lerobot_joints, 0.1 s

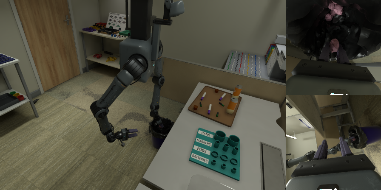R joints -39 24 -49 60 35 66 -71, 33 -143 533, 78 62 -10, -8 -6 -100, 41. L joints 12 12 -120 32 13 -41 145, 191 271 292, 42 27 -87, -55 83 0, 27. Torso joints 314. Base. Camera 349 -1094 1581, -23 80 -56, 95 30 4
{"right_j1.pos": -38.5, "right_j2.pos": 23.8, "right_j3.pos": -48.6, "right_j4.pos": 60.0, "right_j5.pos": 35.0, "right_j6.pos": 65.8, "right_j7.pos": -71.3, "right_grip.pos": 43, "left_j1.pos": 12.2, "left_j2.pos": 12.5, "left_j3.pos": -119.5, "left_j4.pos": 32.4, "left_j5.pos": 12.5, "left_j6.pos": -41.5, "left_j7.pos": 145.4, "left_grip.pos": 29, "t1.pos": 314.2, "forward.pos": 0.0, "left.pos": 0.0, "turn_left.pos": 0.0}

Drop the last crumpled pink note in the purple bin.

{"right_j1.pos": -38.4, "right_j2.pos": 23.6, "right_j3.pos": -48.7, "right_j4.pos": 60.0, "right_j5.pos": 34.9, "right_j6.pos": 65.7, "right_j7.pos": -71.4, "right_grip.pos": 43, "left_j1.pos": 10.3, "left_j2.pos": 9.1, "left_j3.pos": -119.2, "left_j4.pos": 24.5, "left_j5.pos": 11.7, "left_j6.pos": -37.8, "left_j7.pos": 146.5, "left_grip.pos": 23, "t1.pos": 314.3, "forward.pos": 0.1, "left.pos": -0.1, "turn_left.pos": 0.0}
